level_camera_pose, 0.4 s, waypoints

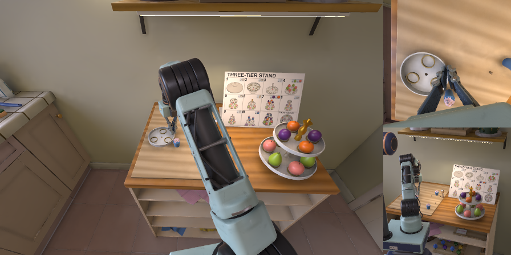R -100 585 624, 0 100 1, 88 0 47, 4. Base. Camera 620, 0 67 74, 100 0 0
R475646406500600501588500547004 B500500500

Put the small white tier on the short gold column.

R477637406500600501588500547000
